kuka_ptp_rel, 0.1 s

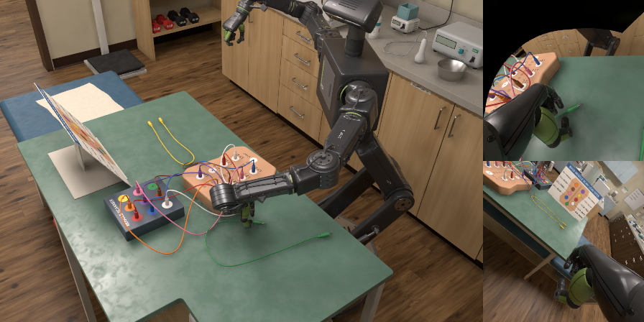R joints 82 91 -60 101 110 -78 -23, 403 -429 1109, -1 1 -100, 81 58 0, 11, tips 17 28 107, 17 66 108, 6 43 74, -10 40 66, -21 39 60. L joints 77 58 -83 52 117 -108 -103, 416 445 922, -26 7 -96, 27 96 0, 9, tips 18 -30 107, 18 -64 108, 6 -43 75, -10 -40 66, -22 -39 60. Torso joints 429. Base. Camera 549 1477 1989, -7 -78 -62, -100 9 1

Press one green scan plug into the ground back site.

R: PTP_REL {A1 -0.02, A2 -0.08, A3 -0.02, A4 -0.10, A5 -0.03, A6 -0.01, A7 -0.03}
L: PTP_REL {A1 -0.88, A2 0.14, A3 0.26, A4 0.69, A5 0.40, A6 1.24, A7 -0.14}
L: GRIP(8.9)
